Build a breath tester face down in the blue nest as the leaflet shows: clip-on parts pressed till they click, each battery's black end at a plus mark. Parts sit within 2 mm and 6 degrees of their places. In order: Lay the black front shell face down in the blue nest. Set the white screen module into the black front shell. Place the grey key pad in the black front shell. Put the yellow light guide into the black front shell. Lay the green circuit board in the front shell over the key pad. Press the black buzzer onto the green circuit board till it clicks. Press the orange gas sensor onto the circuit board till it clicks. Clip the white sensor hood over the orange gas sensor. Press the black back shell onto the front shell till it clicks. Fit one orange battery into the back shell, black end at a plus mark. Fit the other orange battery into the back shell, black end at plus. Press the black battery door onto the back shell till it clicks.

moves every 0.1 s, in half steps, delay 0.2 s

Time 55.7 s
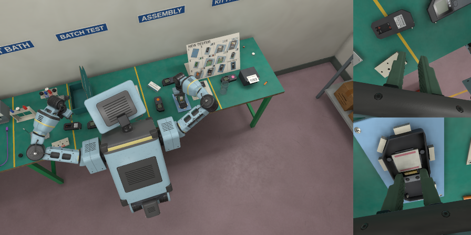C563 R494928502508597475595500531025e538861458 L308885441500600500589500454021e281860376

R543450537512500505500
R562466552516500505500
R575488561521500505500
R580502565521500507500
R576508563521500505500
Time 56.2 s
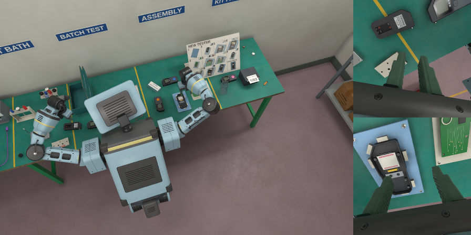C563 R505917512504599485595501531062e541862454 L308885441500600500589500454021e281860376

R559514551515502504500
R538520535510500502500
R520516517507500501500
hold
hold
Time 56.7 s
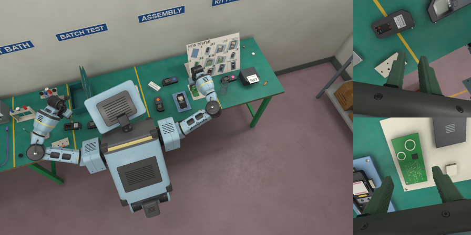C563 R521921524500600499595501531062e546871453 L308885441500600500589500454021e281860376

hold
hold
hold
R495524503
R490546507500498500500
R494550505
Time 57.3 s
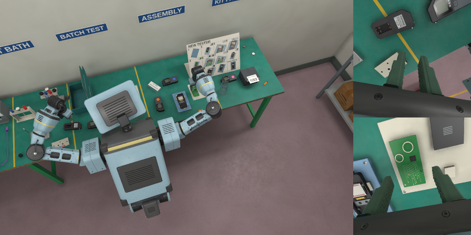C563 R521921525500600500595500530062e547872452 L308885441500600500589500454021e281860376

R497538504
R498522501
hold
R500500500500500500500
R500498500500500500482
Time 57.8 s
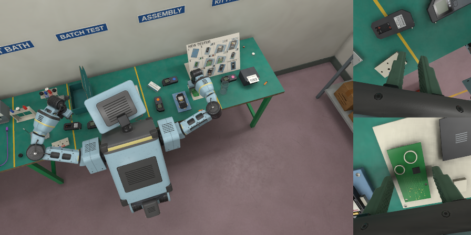C563 R519931526500600500595500531062e547876454 L308885441500600500589500454021e281860376

hold
hold
hold
hold
R500500500500500500497
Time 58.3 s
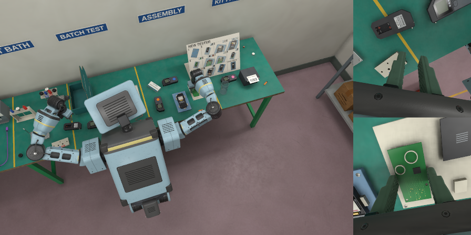C563 R519931526500600500595500531046e547876454 L308885441500600500589500454021e281860376

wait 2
R499480498
R494458492
R477440476
R456438457
R439458441e504484478
R431486429
